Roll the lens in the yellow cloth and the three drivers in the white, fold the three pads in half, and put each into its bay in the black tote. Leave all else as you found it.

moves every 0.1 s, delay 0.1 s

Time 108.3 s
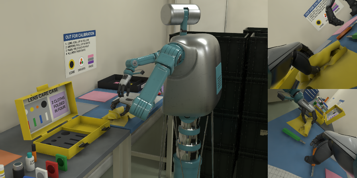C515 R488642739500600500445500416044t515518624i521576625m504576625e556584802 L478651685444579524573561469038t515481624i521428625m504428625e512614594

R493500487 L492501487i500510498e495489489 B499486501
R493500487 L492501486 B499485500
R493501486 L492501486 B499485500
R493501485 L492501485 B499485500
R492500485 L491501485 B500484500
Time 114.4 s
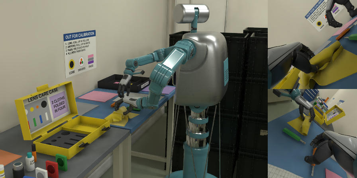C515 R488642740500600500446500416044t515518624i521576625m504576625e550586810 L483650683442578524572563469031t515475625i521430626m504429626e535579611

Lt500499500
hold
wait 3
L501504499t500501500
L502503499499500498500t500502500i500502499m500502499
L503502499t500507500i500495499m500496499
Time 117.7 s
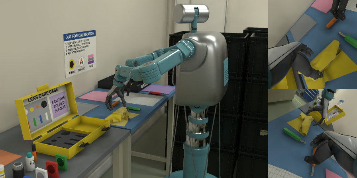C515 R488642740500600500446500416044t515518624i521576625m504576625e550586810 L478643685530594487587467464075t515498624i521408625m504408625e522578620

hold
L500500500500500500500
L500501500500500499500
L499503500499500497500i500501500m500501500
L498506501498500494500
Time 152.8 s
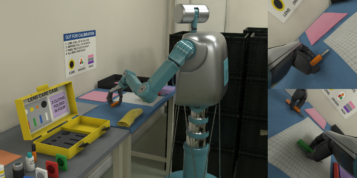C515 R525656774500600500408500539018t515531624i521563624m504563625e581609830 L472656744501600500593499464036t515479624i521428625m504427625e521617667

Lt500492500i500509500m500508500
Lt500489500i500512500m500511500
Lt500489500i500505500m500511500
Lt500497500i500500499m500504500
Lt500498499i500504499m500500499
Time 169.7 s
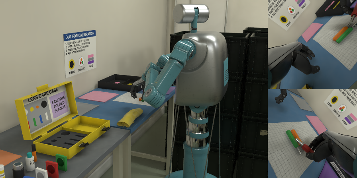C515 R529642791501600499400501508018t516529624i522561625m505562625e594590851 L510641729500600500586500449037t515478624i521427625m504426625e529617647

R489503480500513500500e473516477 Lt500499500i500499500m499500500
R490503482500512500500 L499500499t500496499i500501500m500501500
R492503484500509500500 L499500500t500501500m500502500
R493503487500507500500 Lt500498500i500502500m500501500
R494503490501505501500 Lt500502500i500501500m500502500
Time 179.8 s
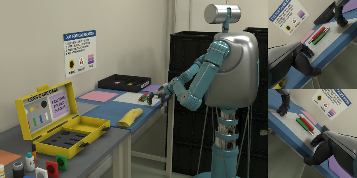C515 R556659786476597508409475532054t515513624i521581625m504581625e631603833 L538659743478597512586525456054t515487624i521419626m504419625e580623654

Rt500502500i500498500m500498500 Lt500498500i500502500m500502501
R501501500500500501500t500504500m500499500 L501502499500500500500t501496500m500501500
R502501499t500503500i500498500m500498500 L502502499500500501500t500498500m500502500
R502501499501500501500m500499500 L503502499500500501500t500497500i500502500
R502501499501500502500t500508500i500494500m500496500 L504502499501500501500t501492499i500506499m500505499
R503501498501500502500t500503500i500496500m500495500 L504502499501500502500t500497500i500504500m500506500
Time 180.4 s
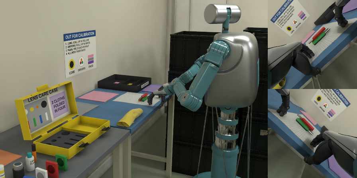C515 R556659786475596509409473532050t516516624i521579625m504582625e632603833 L538659743476596512586527456050t515485624i521421626m504419626e580624653

R503501498501500502500t500504500i500495500 L504501498501500502500t500497500i500505500
R503501498500500502500m500495500 L503501498501500502500m500505500
R503501499500500502500t500503500i500495500m500495500 L503502499501500502500t500497500i500504500m500506500
R503501499501500503500m500495500 L503502499501500502500m500506500
R503501499501500503500t499503500i500495500m500495500 L504501499501500502500t500496500i500505500
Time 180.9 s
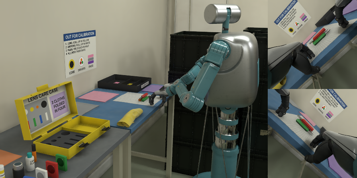C515 R558659785470595510410469531040t516521624i521574625m504577625e633605833 L539659743471595515584532457040t515480624i521426626m504423626e583624651

R503501498501500503500m500495500 L504502498501500503500t500496499i500504499m501504498
R503501499501500503500t500503500i500495500m500494500 L503502498502500503500t500489498i500508498m501506498
R503501499501500504500t500503500m500494499 L503502498502500503500t500497500i500504499m500506499
R503501499502500504500t500504500i500495500m500493499 L503501499502500503500t500499501i500504500
R503501499502500504500m500493499 L504501499502500504500t500501501i500503500m500504500
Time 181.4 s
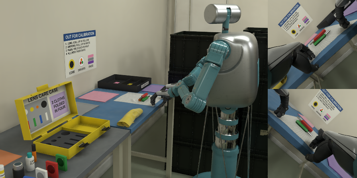C515 R559659784464592512413462531032t515525624i521569626m504573626e635607832 L541659742466592518582538458026t516471623i521431625m504429625e585625650

R503501498502500505500t500504500i500495500 L503501499502500505500t500498500i500503500m500505500
R503501498502500505500m500495500 L503501498502500505500i500504500m500505500
R503502499502500506500t500505499i500494498m500497499 L503501498503500506500t500496500i500504500m500505500
R503502499502500507500t501512496i499489496m500495498 L503502499503500507500i500504500m500506499e505501496
R504501499502500507500t500502500i500497499m500495499 L503502499503500506500t499500500i500501500m500502499
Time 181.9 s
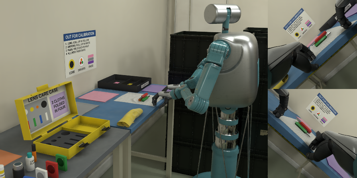C515 R560659784455588516417453529021t515530624i521565626m504567626e637609831 L542659741458588522578548460021t515470624i521436625m504432626e589626647

R502501499t500503499i500496499m500498499e500502499 L502501499502500504500t500494498i500504499m500504498
Rt500498500i500499500e498499500 Lt500495499m500504499
Rm500501500 L500500500
Rt500499500
Ri500499500
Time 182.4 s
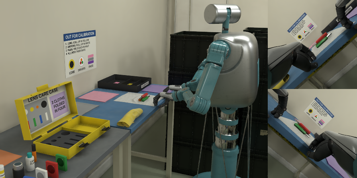C515 R561659783450585517420447528013t516535622i521560624m504564624e638610831 L543659741452584524575554461011t516464623i521439625m504437625e590626646

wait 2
R500499500 L500499500500500499500
R499498499500500499500 L499498499500500498500t500502500i500501500
R498497499500500498500t500499501i500501500 L498497498499500498500t500505501i500498500m500499500
R498496499499500498500t500495502i500505501m500502501 L498496498499500498500t500508501i500494501m500497500
R499496500499500498500t500493502i500507501m500503501 L498496498499500498500t500508501i500493501m500496501
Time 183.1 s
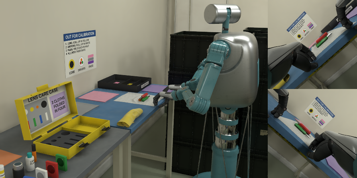C515 R560658783452586517419449528014t515534623i521560624m504564624e637610831 L542658741454586523576551461014t515467624i521439625m504437625e590626646

R499497500499500497500t500494501i500506501 L498497499499500498500t500505501i500496501
R498498500499500497500t500494500i500506500m500504500 L498498500498500497500t500505500i500495500m500496500
R497498501499500496500t500498500i500502500m500501500 L497498500498500496500t500502500i500498500m500498500
R497499501498500496500t500494500i500506500m500505500 L497499501498500496500t500506500i500495500m500494500
R497499501498500495500t500497500i500502500m500502500 L496499501498500496500t500502500i500498500m500498500
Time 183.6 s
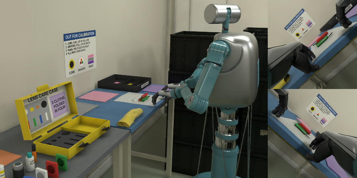C515 R560657783457589515416454529028t515526624i521568625m504568625e636608831 L541657740459589521579546459028t515475624i521431625m504432625e588625646

R496499502498500495500t500493500i500507500m500507500 L496499502497500495500t500507500i500493500m500493500
R496499503498500494500t500498500i500502500m500502500 L496499502497500494500t500502500i500498500m500499500
R496500503498500494500t500493500i500506500m500507500 L495499502497500495500t500507500i500494500m500494500
R496499502498500495500t500498500i500501500m500502500 L495500501497500495500t500502500i500499500m500498500
R496499501499500495500t500493500i500507500m500507500 L496500501498500495500t500507500i500493500m500493500
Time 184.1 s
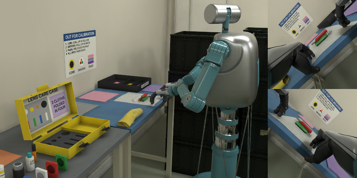C515 R558657784466593512412464531043t515518624i521575625m504576625e634606833 L539657741468593516583536457042t515482624i521425626m504425625e584624649

R496499501499500496500t500498500i500502500m500501500 L497499502498500496500t500502500i500498500m500498500
R497500501499500497500t500494500i500506500m500505500 L497499502498500497500t500506500i500494500m500495500
R498500502499500497500t500498500i500501500m500501500 L497500501499500498500t500502500i500499500m500499500
R498501501t500496500i500503500m500504500e496495502 L498501500500500498500t500504500i500496500m500496500
R498502501500500499500t500498500m500502500 L498502500t500502500i500498500m500498500
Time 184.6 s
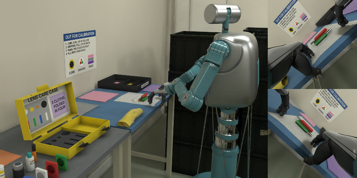C515 R556657785472596510410471531053t515513624i521581625m504581625e632604833 L538657742473595514585530456053t515487624i521419626m504419625e581624651

R498504501t500498500i500502500m500502500 L498503501499500499500t500502500i500498500m500498500
R499505501499500499500t500498500i500502500m500502500 L499505501t500502500i500499500m500499500
R499505500m500501500 L499505501
R499505500 L499505500
R499505500 L499505500
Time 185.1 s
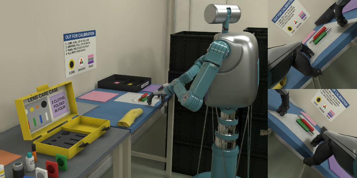C515 R556659785473596509409472531059t515510624i521583625m504583625e631604833 L537659742475596513585528456058t515490624i521417626m504417625e581624652

R500504501 L500505500m501499500
R500504501500500499500 Lm501498500
hold
Rm500501501 L500504500
Lm500498501
Lm500498502
R501504500 L501504500499500498500
R503504500 L502504499i499499500
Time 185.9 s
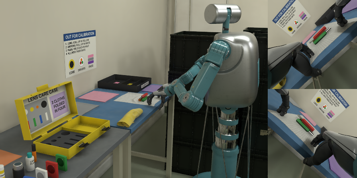C515 R556659785473596510410471531059t515510624i521583625m504583625e631604832 L537659742474596513585529456058t515490624i521417626m504417624e581624652

R504504499 L503504498
R505504499 L504504498m501499501
R505504498 L505504498
R506503498m500496500 L506504498i501500500
R507503498 L507504497m501504500
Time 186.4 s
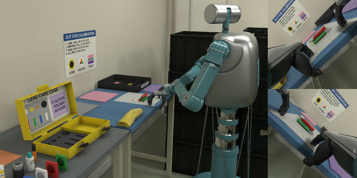C515 R557659784472596510410471531062t515510624i521584625m504588626e632605832 L539659741474596513585529456061t515490624i521416626m504412626e582624651

R507503498m500493500 L507504497m501506500
R507503497i500499500m500492500 L507504498i500501500m501508500
R506503497m500491499 L507503498i500502500m500509499
R506503498i500498500m501489499 L506503498m500511499
Rm501489499 L505504498m500511499
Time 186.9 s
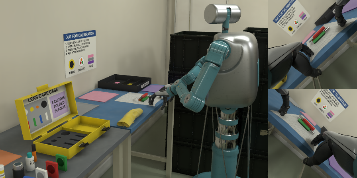C515 R559659783473596510410471531062t515510624i521584625m504589626e633605833 L541659740474596513585529456062t515490624i521415626m505411626e583624650

R504503499m501489499 Lm500511499e498499498
Rm500489499
Rm500489498 Li499502500m500512498
Ri500501500m500489498
Lm500512498
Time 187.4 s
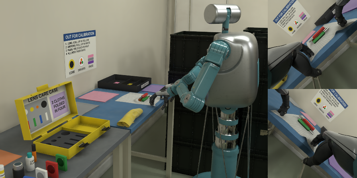C515 R560659783472596510410471531059t515510624i521583625m505585625e634606833 L541659740474596513585529456060t515490624i521417626m504414626e583624649

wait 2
Rm499491499
Li501500499m500508499
R502504499 L502504500
R502504499499499499500m500492500 L502504501499501499500
R501504499499497498500 L502504501500502499500
R501504498500497498500 L503504502500503498500i500499501m500507500
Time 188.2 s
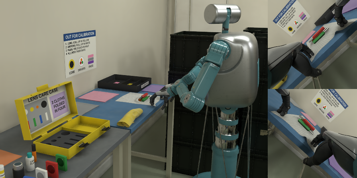C515 R560659783472596509410471531059t515510624i521584625m503582625e634606833 L541659740474596513585529456058t515490624i521417625m504418625e583624650

R500504497500497499500 L503504504499504498500m500506500
R500504497499496499500m501494500 L502504505499504498500m501505500
R500504497499496498500m502495500 L502504505500504498500m502503500
R500504496499496498500m502497500 L502504505500504498500m502501501
R499504496499495498500 L502504505500504499500m502500501
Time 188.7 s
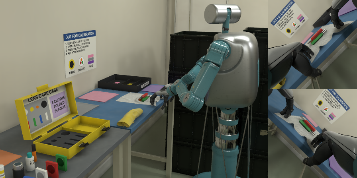C515 R559659783472596509408471526057t515510624i521584625m503580625e634605834 L542659742475596515582529451056t515490624i521416626m503421624e581623650

R499504497499495499500m502498500 L502504505499504499500m502499502
R499504497499496499500m502500501 L501504505499504498500m502497502
R499504497499497499500m502501501 L501504505500504498500m501496502
R499504497499497498500m501502501 Lm501495502
Rm501503501 L501504502499502499500m501494502
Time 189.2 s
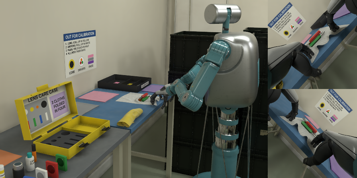C515 R559659782471596507407471521057t515510624i521584625m504579624e634604835 L542659744476596516579529446056t515490624i521416626m504422625e580623650

Rm501504501 L501504502m501494502
Rm501504502 Lm501493501
Rm501505502
Rm501506502 Lm501494501
Lm500495501
Rt500501500i500499500 Lt500499500m500498501
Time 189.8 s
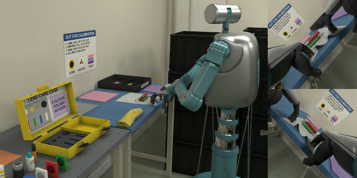C515 R559659782472596506406471519058t515510624i521584625m505581625e634603835 L542659745476596516579529445059t515490624i521416626m505417625e580623650

R500502498500499500500m501506502e498498501 L500502500500501499500i500501500
R501500498t500502500i500498500m500503501 L501499499501500500500t500498500i500502500m499501500
R502497498500500501500t500504500i500498500m500498500 L503497498501500501500t500496500
R503495498500501503500t500502500i500498500m499497499 L503495497502500502500t501492499i500505499m500503499
R503494498500501504500t500503500i500498500 L503494497502500503500t500499500i500502500m500502500
R502495498501501504500t500507500i500495500m500498500 L502494497502500503500t500497500i500502500m500502500
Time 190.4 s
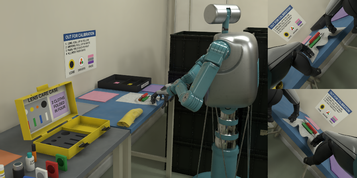C515 R559658781470595506407469520054t515513624i521581625m505582626e634603835 L543658744475595518578531446053t515486624i521419625m504418625e581623648

R500496498501501505500t500501500i500499500m500499500 L502495498503501504500t500494500i500504500m500503500
R500496496501501506500t500506500i500496500m500497500 L501496498503501505500t500498500i500503500m500504500
R499496494502502507500t500501500i500498500 L501497497504500505500t500497500i500503500m500502500
R498496492503502509500t500503500m500499500 L500497498505500506500t499500500m500502500
R497497491503503510500t501510498i500493499m500496499 L500497498505501507500t500499500
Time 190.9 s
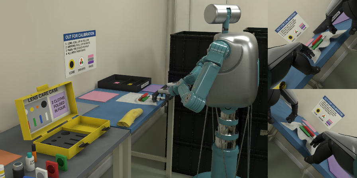C515 R559655779460591509411459521045t515518625i521577625m504579625e635606833 L544655743467592523575540447044t515482624i521423625m504422625e583623645

R496497490502503511500t500503500i500495500m500495500 L501498497505501508500t500494500i500504500m500502500e507499491
R496497490503503511500i500497500m500495500 L501498497506501508500t500498500i500503500m500504500
R496498490503503511500t499499501i500498501m500496501e494510486 L501498497506501508500t500496500i500504500m500502500
R495498491503502510500i500499500m500499500 L500498498506501508500t500499500i500502500
R495499492503502509500t500507499i500495499m500498499 L499499498505501508500t499500500i500501500
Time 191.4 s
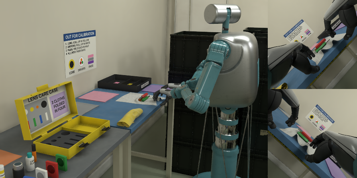C515 R557653774444581516422441523036t515522624i521572625m504573625e633612826 L544653742455583533567555451036t515478624i521427625m504426625e588623640

R496500494502502507500t500502500i500498500m500497500 L500499498505500507500t500495499i500503499m500503499
R497500495502502506500t500503499i500498500m500499500 L500499498505500506500t500499500i500502500m500502500
R495500499t500505499i500496500m500498500 L501500499503501504500t500499500m500504500
R494501501501501502500t500499500i501500500m499500500 L501500499502501503500t500500501i500499500m500499500
R492501503501501502500t500502500i500499500m500499500 L500500500t501494499i500503499m500501500
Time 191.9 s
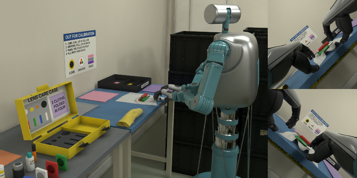C515 R554652771435573521431432523028t515527624i521567625m504571625e632616820 L543652741447574540559567455031t515475624i521430625m504428625e592624638

R490501503500501502500t500497501i500502500m500498500 L499500501501500501500t501500500i499500500
R489501503 L499500502501500501500t500496499i500503500m500502500
R490500503500500501500 L500501502501500501500t499503501i500499501
R491500504 L500501502501500501500t499500500m500499500
R492500504 L500500502t500496499i500502500m500501500
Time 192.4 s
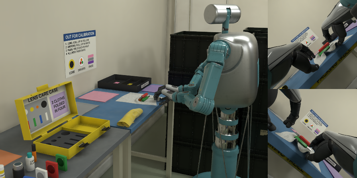C515 R549653773433571523433430523028t515526624i521568625m504569625e630616819 L543652742445572542557569456027t515473624i521432625m504429625e593624639

R492500504e494496500 L500500503500500501500t500501500i500501500m500502500
R492500503 L500500503
R493501503 L499500503i500499500
R493500503 L499501503501500500500
R494500503
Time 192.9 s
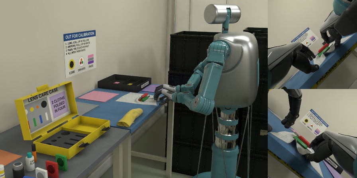C515 R544653775433571523433429523028t515525625i521568625m504569625e628614819 L543652743444571542557570457027t515474624i521432625m504431625e594625640

R496500502 L500500501
hold
hold
hold
R501500501 L500501501
R501500502500499500500 L501501502
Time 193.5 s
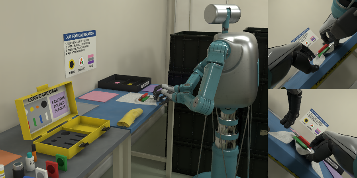C515 R543653776433571523433429523028t515525625i521568625m504569625e627614819 L543652744444571543557571457028t515474624i521432625m504431625e594625641

R502500504500498500500 L501500503500499501500
R502500505500497500500 L501500503
R503500504500497500500 L501500504
R503500505500497500500 L501500504
R503500506500496500500 L501500505500499499500
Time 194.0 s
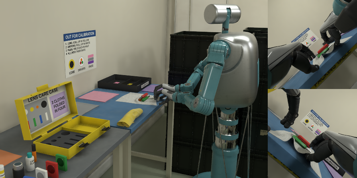C515 R544653778432571520432429520028t515525625i521568625m504569625e629613822 L543652746443570542556571458028t515474624i521432625m504431625e594626642

R503499505500496500500 L501500505
R503499506500496500500 L501500506500499500500
R503500506500496500500 L501500506
R503500506500496500500 L500500508
R503500506500496500500 L500500510500499500500
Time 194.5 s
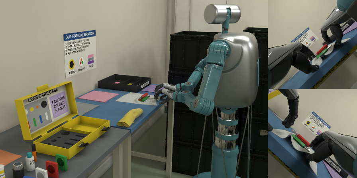C515 R545652781431571515431429515028t515525625i521568625m504569625e632610828 L544652749443571541557571459028t515474624i521432625m504431625e595628646

R503500506500496500500 L500500510
R503500506500496500500e503492509 L499500511500499500500
R503500505500497500500 L498501511
R502499505500497500500 L499500511500499500500
R502500504500497500500 L499500509e497502510
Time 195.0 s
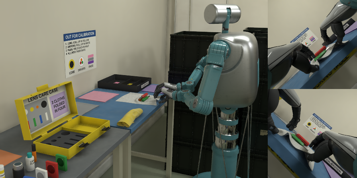C515 R547652784430571510430429510028t515525625i521568625m504569625e634607832 L543653754442571540558571460028t515474624i521432625m504431625e595630652

R502500504500498500500 L499500508500499500500e496501509
R502500503500498500500 L499501507
R501500502 L499500506
hold
R500500501
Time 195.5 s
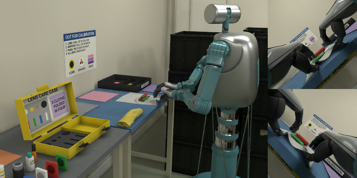C515 R548652785430571508430429508028t515525625i521568625m504569625e636605835 L543652758441571540558571460028t515474624i521432625m504431625e594630656

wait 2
Rt500502500i500498500m500498500 L499500502500499500500
R501501500t500505499m500499500 L498501505
R502502500t500503500i500499500m500499500 L497500506500499500500
R502502500t500505500i500496500m500496500 L496500505500499500500
R502501500 L495500504500499500500
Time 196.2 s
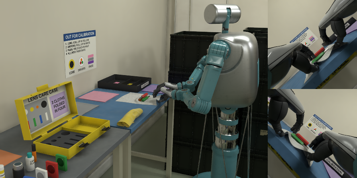C515 R548652785430571508430429508024t515529624i521566625m504567625e636605835 L542653760441571539559571461028t515474624i521432625m504431625e594631659

R502502500t500504500i500496500m500496500 L494500504
R502502500t500504500i500496500m500495500 L493500504500499500500
R502502500t500504500i500496500 L492500503
R502502500t500504500i500496500m500495500 L492500503
Rt500504500i500495500m500495500 L492500503
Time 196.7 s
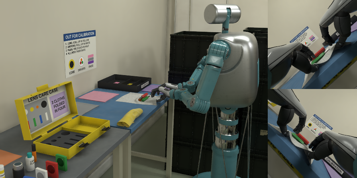C515 R549653785430571508430429508012t516534624i521561625m504561625e637605835 L538653762440571538560571462028t515474624i521432625m504431625e593631662

R501501500t499504500i500495500m500495500 L492499502
R501501500t499504500i500495500m500495500 L494500502500499500500
R501501500t500504500i500495500m500495500 L496500501
Rt500505500i500495500m500495500 L497500501
Rt500506500i500494499m500495500 L498500500
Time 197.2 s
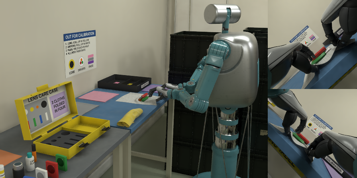C515 R550654785430571508430429508000t515540625i521554626m504553625e637606835 L535653763440571537560571463028t515474624i521432625m504431625e592631663

Ri500493498m500495500 L499500499
Rt500506498i499495498m500499499 L499500497
Rt502517494i498488496m500495497 L499500496
Rt503527488i497481492m501492495 L498500496
Rt504532485i498477490m501490495 L498500496
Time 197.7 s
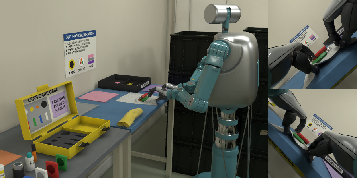C515 R550654785430571508430429508000t514540625i521553626m504550625e637606835 L534653762440571537560571463028t515474624i521432625m504431625e592630663

L498500495
Rt505531486m501490495 L499500494
R501500500500501500500 L499500494
L498500494
R500500501500502500500i498480490 L498499494
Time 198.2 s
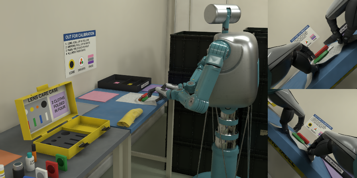C515 R550654785430571508430429508000t514542625i521550625m505550626e637606834 L533653759440571537560571462028t515474624i521432625m504431625e591630660

R499500500500502500500 L498499493
R500500499500502500500t505531485 L498500493
R500500500500502500500 L498500493
R500499500500503500500 L498500493500499500500e497498493
R500500499500503500500 L498500493
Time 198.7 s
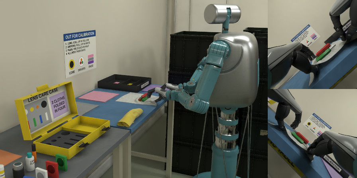C515 R550654785430570511430429511000t514542625i521550625m506551626e637607834 L532652756440571537560571463028t515474624i521432625m504431625e591629657

R500499500500503500500 L498499493
R500499501500503500500 L498500493
R500499500500503500500 L499500493
R500500500500503500500 L499500494
R500500500500502500500 L499500494
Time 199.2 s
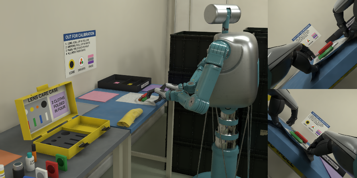C515 R550653786431571515431429515000t514542625i521550625m506550626e637608832 L531652752440571537560571463028t515474624i521432625m504431625e590629653

R500500500500502500500 L498500494
R500499500500503500500 L498500495500499500500
L499500496
R500500500500501500500 L500500497
R500500501500501500500 L499500498
